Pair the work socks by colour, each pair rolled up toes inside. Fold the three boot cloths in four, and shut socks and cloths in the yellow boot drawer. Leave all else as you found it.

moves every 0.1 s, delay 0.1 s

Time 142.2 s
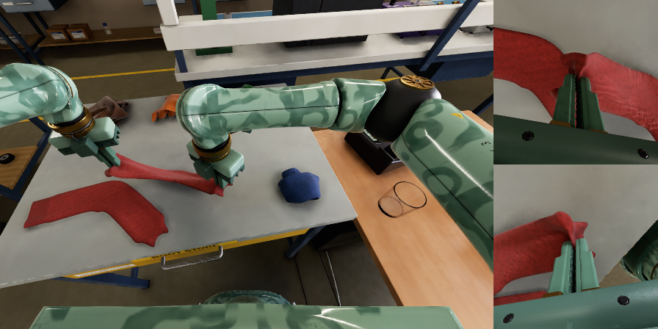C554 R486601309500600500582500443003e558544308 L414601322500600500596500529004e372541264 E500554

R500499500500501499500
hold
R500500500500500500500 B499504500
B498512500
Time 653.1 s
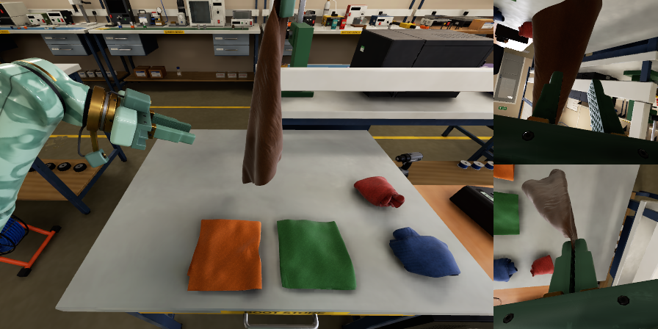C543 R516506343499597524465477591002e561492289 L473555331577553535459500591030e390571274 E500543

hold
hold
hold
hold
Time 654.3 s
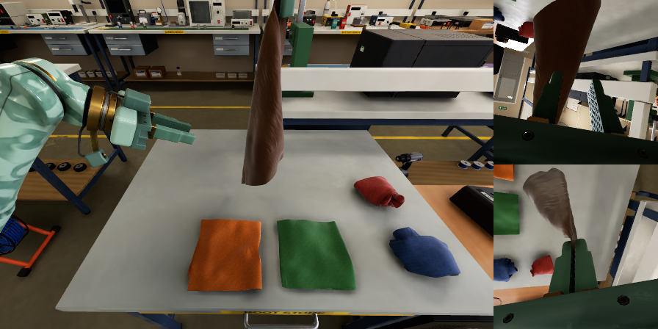C543 R516506343499597524465477591002e561492289 L473555331577553535459500591030e390571274 E500543

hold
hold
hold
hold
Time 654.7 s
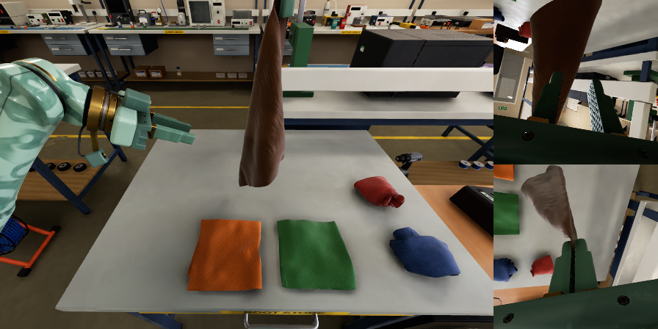C543 R516506343499597524465477591002e561492289 L473555331577553535459500591030e390571274 E500543

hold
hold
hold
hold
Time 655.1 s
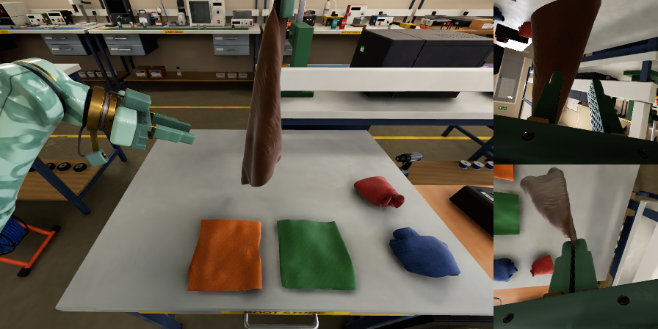C543 R516506343499597524465477591002e561492289 L473555331577553535459500591030e390571274 E500543

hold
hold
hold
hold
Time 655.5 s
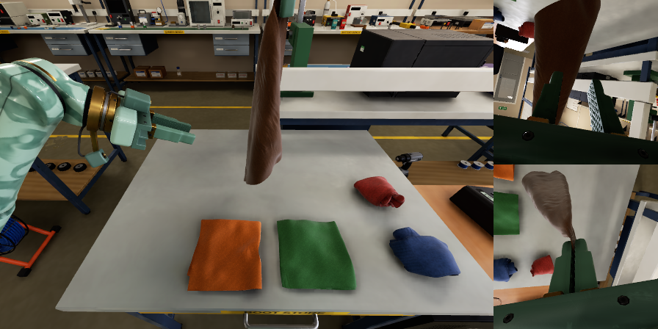C543 R516506343499597524465477591002e561492289 L473555331577553535459500591030e390571274 E500543

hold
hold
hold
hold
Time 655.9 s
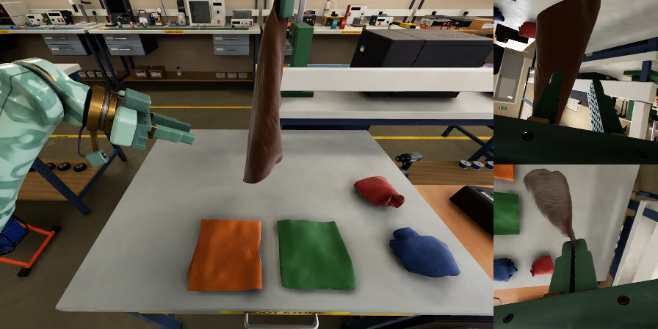C543 R516506343499597524465477591002e561492289 L473555331577553535459500591030e390571274 E500543

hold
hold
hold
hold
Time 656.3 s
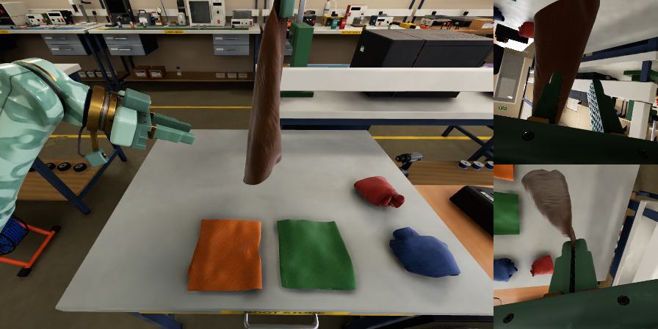C543 R516506343499597524465477591002e561492289 L473555331577553535459500591030e390571274 E500543

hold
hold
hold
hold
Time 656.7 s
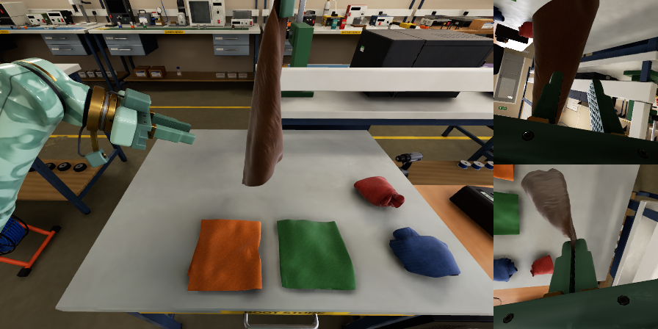C543 R516506343499597524465477591002e561492289 L473555331577553535459500591030e390571274 E500543

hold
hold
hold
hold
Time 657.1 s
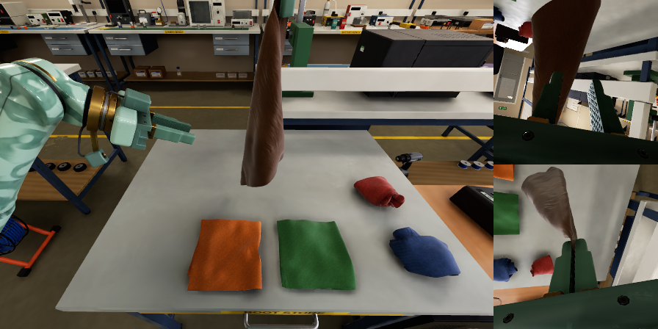C543 R516506343499597524465477591002e561492289 L473555331577553535459500591030e390571274 E500543

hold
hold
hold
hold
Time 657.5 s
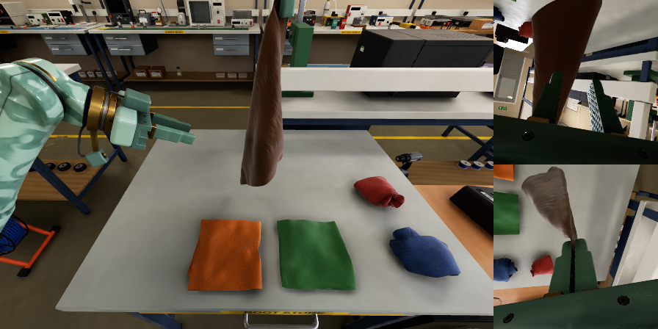C543 R516506343499597524465477591002e561492289 L473555331577553535459500591030e390571274 E500543

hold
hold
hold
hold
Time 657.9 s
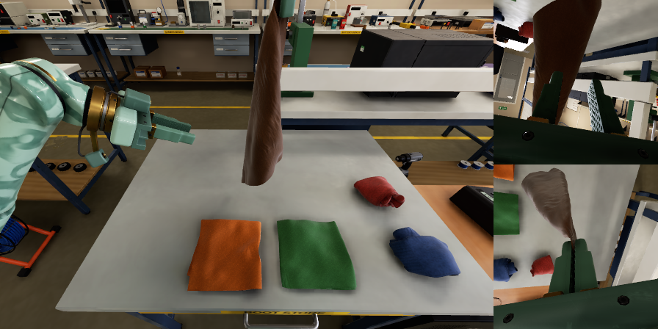C543 R516506343499597524465477591002e561492289 L473555331577553535459500591030e390571274 E500543

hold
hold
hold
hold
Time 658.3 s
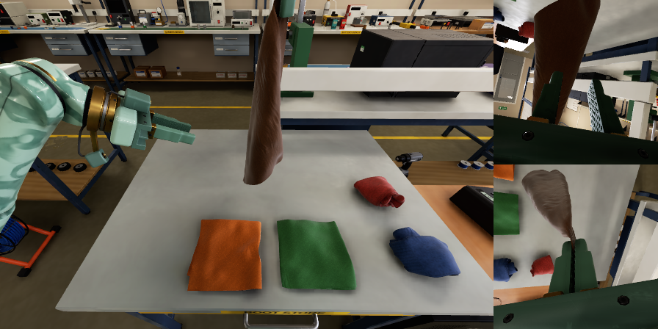C543 R516506343499597524465477591002e561492289 L473555331577553535459500591030e390571274 E500543

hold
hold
R500499499501503500500 L501499500497498498500
R501499499501506501500 L501498500494496496500
R501499499501509503500 L501497499491494495500
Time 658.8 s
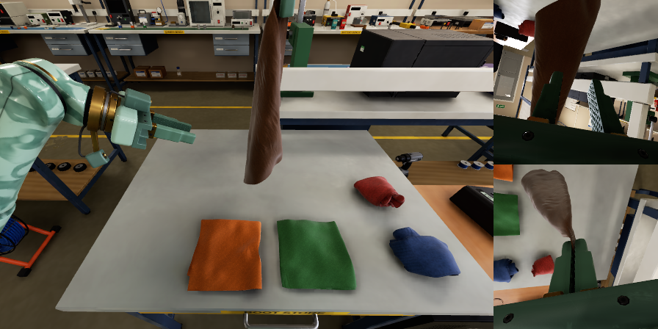C543 R516506343500597525468476592002e561492289 L473554332578553535457504590030e390571274 E500543

R500499499500512504500 L501497499489492494500
R500499499500513504500 L502497499488491494500
R499499499501514503500 L501496500487491493500
R500499499501514503500 L501496500487492493500
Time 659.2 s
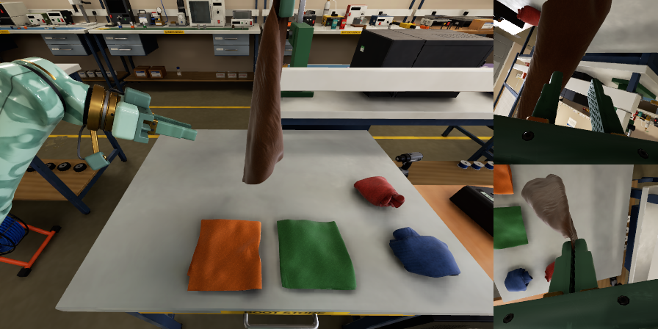C543 R516506343499597526489474596002e562491288 L474553332578551535447526581030e389570274 E500543

R500499499501513504500 L501496499488492493500
R501500499500513504500 L502496499488491493500
R501499499500513504500 L502497500488491493500
R500499499501513504500 L502497500488492493500
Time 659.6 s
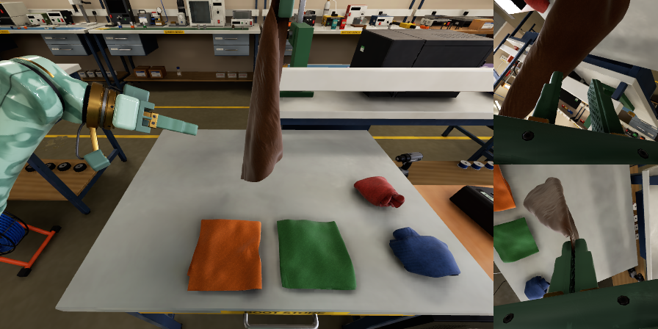C543 R516506343499597526507474596002e563490287 L474552332579550536442543568030e388569274 E500543

R500499499501513503500 L502497499488492493500
R501499499500514503500 L502496499488492493500
R500499499500514504500 L501496500487492493500
R500499499501513504500 L501496500487491493500
